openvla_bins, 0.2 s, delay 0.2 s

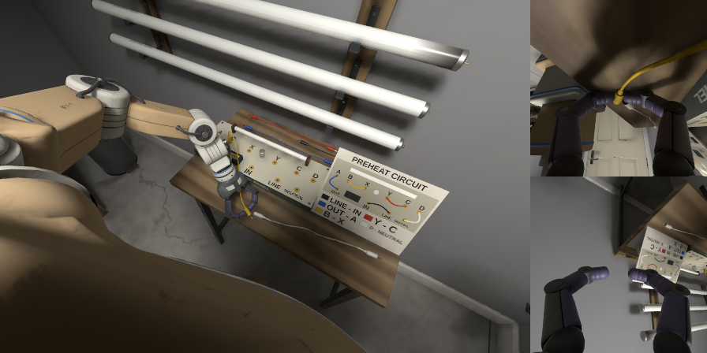R 467 211 377, 6 -11 99, -100 -8 6, 25, tips 0 -21 130, 0 20 130. L -53 113 719, 37 79 50, 71 -58 39, 10, tips 0 14 130, 0 -13 130. Base. Head 31 56. Camera 1420, 0 -56 -83

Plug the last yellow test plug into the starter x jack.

128 128 128 128 128 128 51 128 128 128 128 128 128 128 128 128 128 128 128 0 128 126 128 128 129 127 128 128 128 128 128
